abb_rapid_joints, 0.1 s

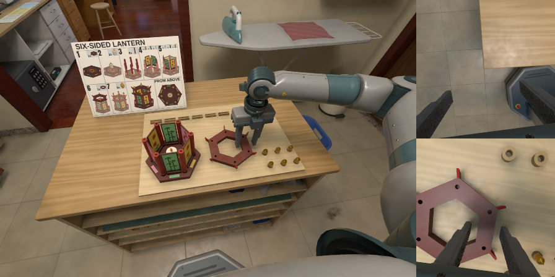R joints 74 53 -83 120 -101 90 -108, 510 -263 33, 0 0 -100, -8 -100 0, 55. L joints -10 113 14 127 110 -80 40, 409 443 229, 0 0 -100, 0 -100 0, 128. Torso joints 659. Base. Head -14 50. Camera 129 -18 579, 62 -16 -77, -25 -97 0
T_ROB_R: MoveAbsJ [74.3,52.7,-83.1,120.3,-101.2,89.8,-108.4], vmax, fine, tool0;
T_ROB_R: g_MoveTo 54.6;
T_ROB_L: MoveAbsJ [-9.7,112.6,14.2,126.9,110.1,-79.6,39.8], vmax, fine, tool0;
T_ROB_L: g_MoveTo 128.0;
Set_torso [658.9];
Set_base [0.0,0.0,0.0];
Set_head [-14.3,50.3];

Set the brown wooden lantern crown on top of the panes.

T_ROB_R: MoveAbsJ [73.3,52.6,-83.6,120.1,-102.5,89.0,-108.4], vmax, fine, tool0;
Set_base [0.0,0.1,0.0];
